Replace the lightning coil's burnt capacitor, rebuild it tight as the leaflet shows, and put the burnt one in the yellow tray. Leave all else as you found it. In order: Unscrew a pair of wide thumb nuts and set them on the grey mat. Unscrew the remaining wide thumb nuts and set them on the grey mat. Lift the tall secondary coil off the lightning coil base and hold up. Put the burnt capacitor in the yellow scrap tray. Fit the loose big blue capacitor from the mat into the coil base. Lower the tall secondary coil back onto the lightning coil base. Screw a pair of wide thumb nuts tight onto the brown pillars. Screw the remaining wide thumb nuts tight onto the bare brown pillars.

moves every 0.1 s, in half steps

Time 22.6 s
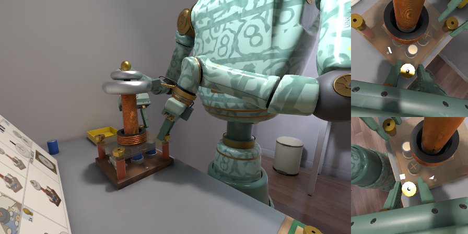C513 R465543392528588462419500441035e488507472 L488542367455588512527500596034e571507319

R481498531 L532500489
R504498515 L505500486
R522500489 L475500494
R529500466e510514475 L457498509
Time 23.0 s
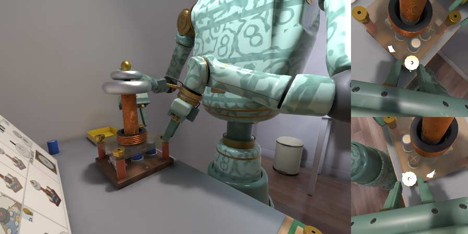C513 R465542395527588462419499442035e489506475 L490542366455588513528500596034e573507317

R517500468e504512471 L471498514
R498500482 L494498515
R492498490 L504498512
hold
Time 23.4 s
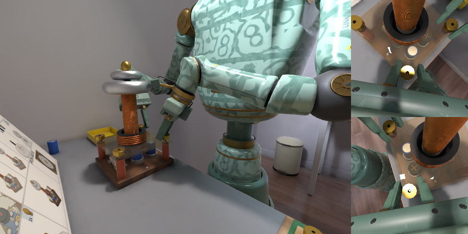C513 R467543390528588462419500441035e489508471 L486542368455588512527500596034e569507320

hold
L500498507
hold
R492498501 L504498505
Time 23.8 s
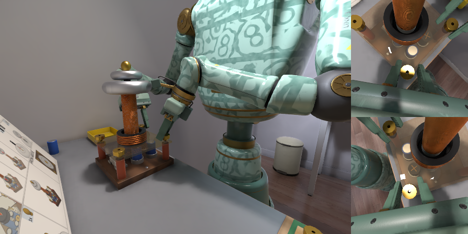C513 R467543390528588462419501441035e489508471 L486542368455588512527501596034e569507320

R479498519 L524498500
R469496537 L542498493
R481496533 L531498487
R502496514 L505498486
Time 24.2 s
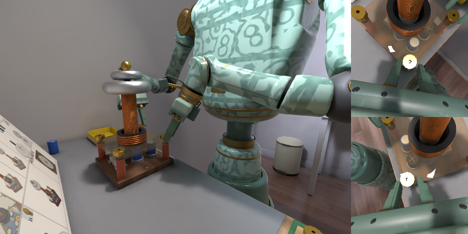C513 R463542395528588462419500441034e488505475 L492542366455588512527500596034e574507318

R522500489e513508492 L476498496
R529500466e511514474 L459498510
R516500470 L471498514
R496500485 L497498515
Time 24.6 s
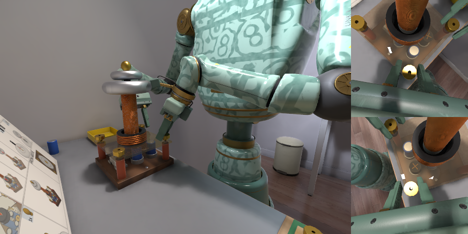C513 R467542391527588462419500442034e489507472 L486542367455588513527500596034e569507320

R478498511 L525500506
R470498533 L543500494
R481498531 L532500489
R504498515 L505500486
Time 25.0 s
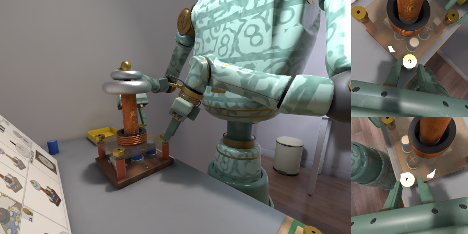C513 R463542395528588462419500441034e488505475 L492542366454588513527500596034e574507318

R522500489e513510492 L475500494
R529500466e510516475 L458498507
R517500468e498510474 L471498514
R496500485e492502484 L497498515
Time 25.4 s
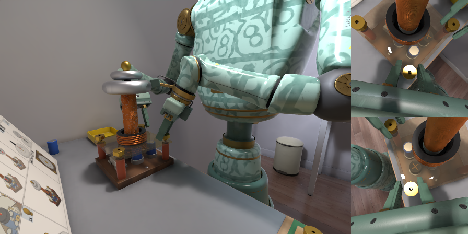C513 R467542391527588462419500442034e489507472 L486542367455588513527500596034e569507320

R478498511e489494502 L525500506
R470498533e492488521 L543500494
R483498532e501490523 L532500489
R503498517e508498513 L504500488
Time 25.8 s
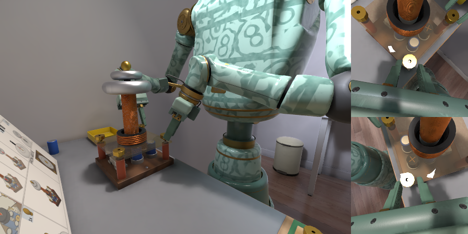C513 R463542395528588462419500441034e488506475 L492542366454588513527500596034e574507318

R522500489e511506495 L475500494
R529500466e506510477 L458498507
R517500468e497508476 L471498514
R497500483e490502483 L495498514
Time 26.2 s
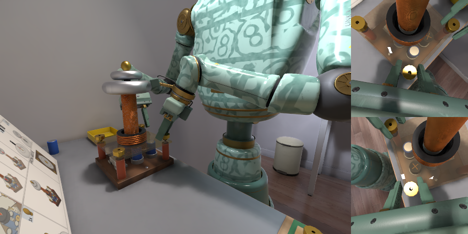C513 R467542391527588462419499442034e489507472 L486542367455588513527500596034e569507320

R484498501e491498496 L515500510
R482498515e494494508 L523500499
R487498515e498496510 L517500497
R496498509500500500497e503498507 L503500495501500498497
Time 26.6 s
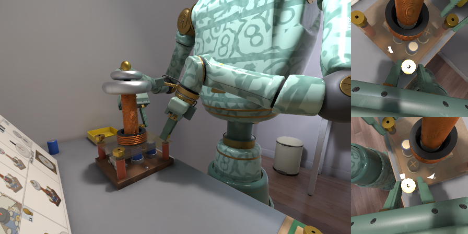C513 R465542393528588462419500441034e488507473 L489542367455588512527500596034e571507319

R501498506500500500497 L500500497500500500497
R502498501499500502497 L500500497500500500497
hold
R500500500500500500500 L501498498500500500497
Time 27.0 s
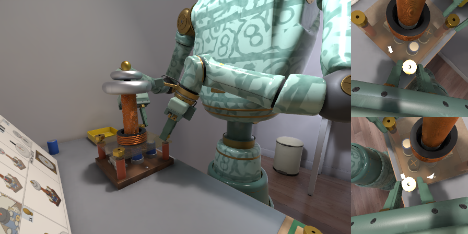C513 R465542393527588462419500441032e489507473 L489542367455588513527500596031e571507319

R500500500500500500497 L500500500500500500497
R500500500500500500497 L500500500500500500497
hold
R500500500500498500497 L500498500500498500497
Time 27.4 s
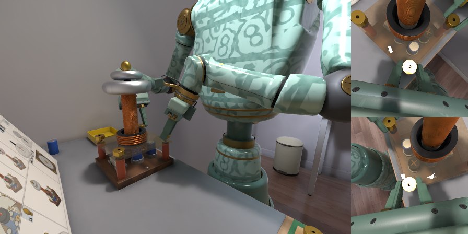C513 R465542393528588462419500441030e489506473 L489542367455588513527500596029e572507319

R499498502500490500500 L500496500500490500497
R499496502500482500497 L500494500500482500500
R499492502500478500500 L500494500500478500497
R499492502500480500497 L502494501499478502500
